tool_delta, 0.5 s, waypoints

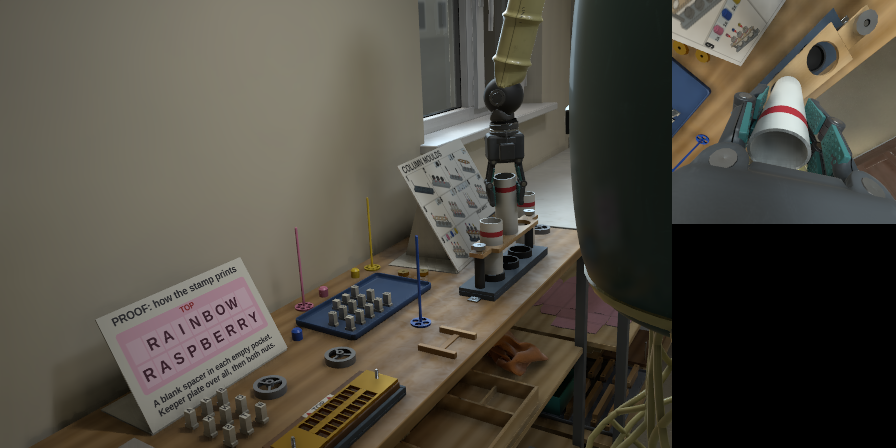R 365 366 1410, 1 100 0, 99 -1 -11, 49. Camera 558, -2 27 96, 100 8 0

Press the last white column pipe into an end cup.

R500502516498500500488
